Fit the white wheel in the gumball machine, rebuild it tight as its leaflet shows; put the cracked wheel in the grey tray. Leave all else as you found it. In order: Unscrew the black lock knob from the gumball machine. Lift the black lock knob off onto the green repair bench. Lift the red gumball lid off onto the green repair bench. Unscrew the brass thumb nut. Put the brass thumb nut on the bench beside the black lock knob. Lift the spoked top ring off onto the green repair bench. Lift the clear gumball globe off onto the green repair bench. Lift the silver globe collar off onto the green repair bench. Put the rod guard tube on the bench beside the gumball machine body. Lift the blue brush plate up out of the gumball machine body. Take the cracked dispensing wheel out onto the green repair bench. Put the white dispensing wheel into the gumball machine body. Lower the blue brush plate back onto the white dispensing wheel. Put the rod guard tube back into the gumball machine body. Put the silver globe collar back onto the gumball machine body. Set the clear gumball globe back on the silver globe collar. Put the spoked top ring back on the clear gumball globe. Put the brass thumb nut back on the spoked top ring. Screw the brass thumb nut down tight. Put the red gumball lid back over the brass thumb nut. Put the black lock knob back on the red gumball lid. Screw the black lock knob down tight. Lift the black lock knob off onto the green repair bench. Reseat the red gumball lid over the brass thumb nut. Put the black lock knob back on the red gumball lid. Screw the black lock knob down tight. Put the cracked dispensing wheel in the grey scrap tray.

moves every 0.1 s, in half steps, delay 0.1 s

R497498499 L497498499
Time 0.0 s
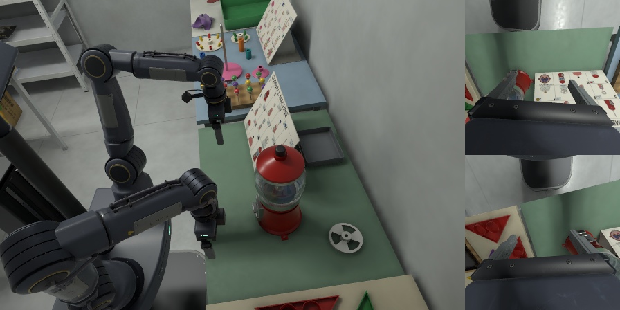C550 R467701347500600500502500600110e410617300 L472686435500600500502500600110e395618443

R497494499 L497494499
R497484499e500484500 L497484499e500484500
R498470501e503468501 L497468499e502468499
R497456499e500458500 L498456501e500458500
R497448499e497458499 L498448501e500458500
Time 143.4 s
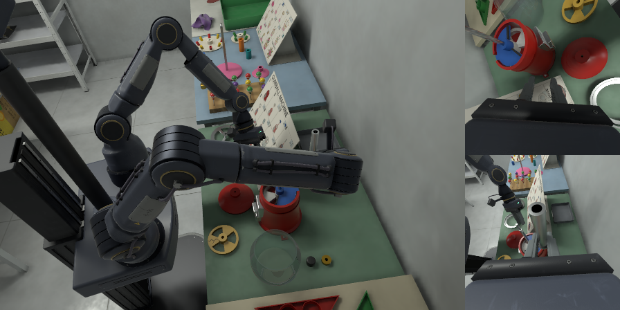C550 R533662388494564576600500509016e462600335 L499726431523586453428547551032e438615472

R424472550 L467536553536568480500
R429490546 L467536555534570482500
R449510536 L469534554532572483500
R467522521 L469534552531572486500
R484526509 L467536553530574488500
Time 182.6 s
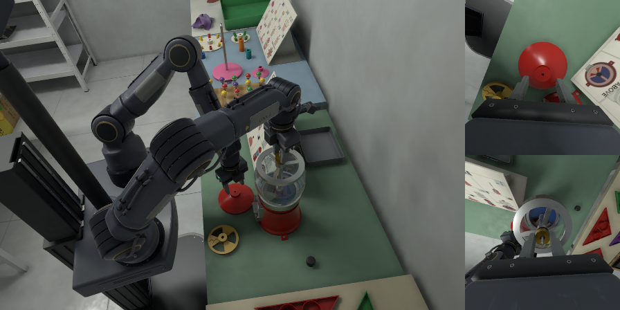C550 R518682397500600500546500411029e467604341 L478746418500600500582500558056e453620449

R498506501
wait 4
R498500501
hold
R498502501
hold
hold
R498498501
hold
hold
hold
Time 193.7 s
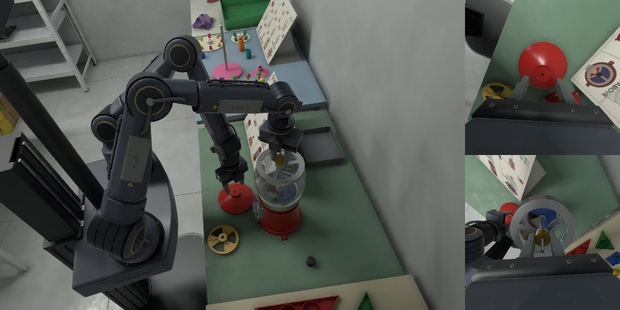C550 R518685397500600500574500433029e444604383 L478746418500600500582500558056e453620449

R498498501500512500500
R498498501500458500500
R498498501500416500500
R497498497500396500500e514490472
R497498497500394500500
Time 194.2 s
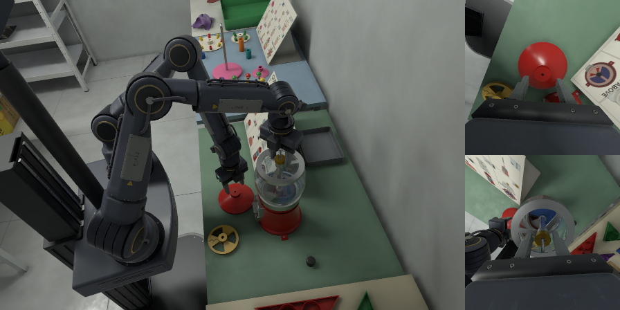C550 R518685398500600500588500452041e445602379 L478746418500600500582500558056e453620449

R497500499500394500500
R499498498500394500500
R499498498500394500500
R497498499500396500500
R498498501500396500500
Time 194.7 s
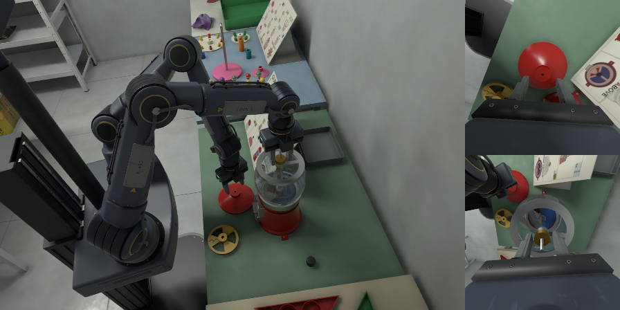C550 R518685397500600500588500547041e449600370 L478746418500600500582500558056e453620449

R497500499500394500500
R497498499500394500500
R497498499500396500500
R498498501500398500500
R497500499500398500500
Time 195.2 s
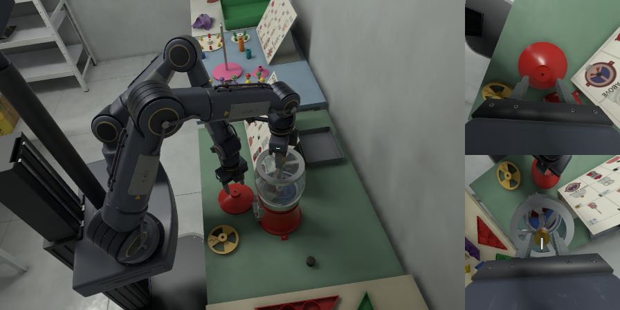C550 R518685397500600500509500600041e454599361 L478746418500600500582500558056e453620449

R497500499500396500500e515500480
R497498499500394500500
R498498501500394500500
R497498499500398500500
R497498499500398500500
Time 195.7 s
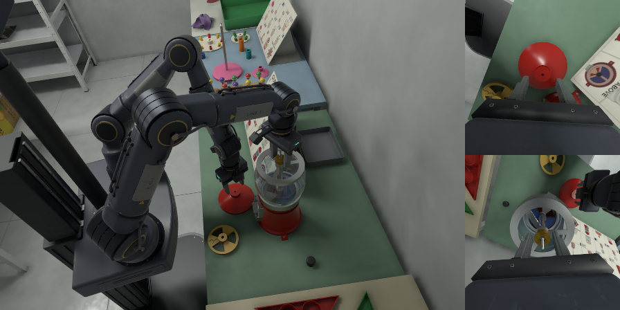C550 R518685398500600500423500563041e458599355 L478746418500600500582500558056e453620449

R497498499500394500500
R498498501500396500500
R497500499502398499500
R497500499502396499500
R497498499499394498500
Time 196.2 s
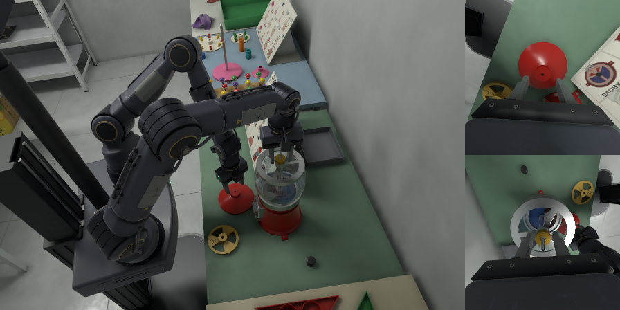C550 R518685397500600500405500470041e462601348 L478746418500600500582500558056e453620449

R498498501499398498500
R498500501500396500500e513510487
R498500501500396500500
R498498501500402500479
R497498499500438500500
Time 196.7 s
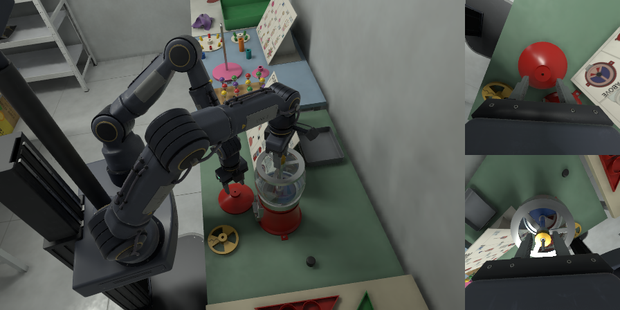C550 R518685398500600500461500408041e465602345 L478746418500600500582500558056e453620449

hold
hold
hold
hold
hold
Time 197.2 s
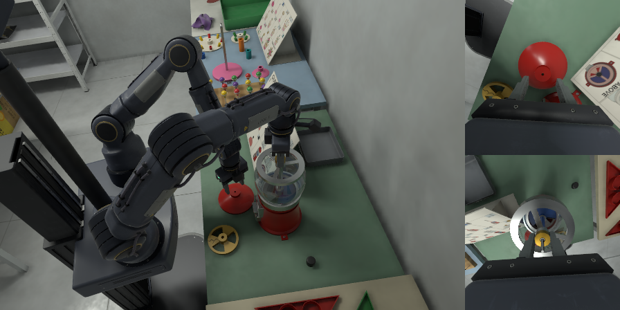C550 R518685397500600500488500401029e466603343 L478746418500600500582500558056e453620449

hold
R498498501500544500500
R498498501500588500500
R498498501500604500500
R498498501500606500500
R498498501500604500500
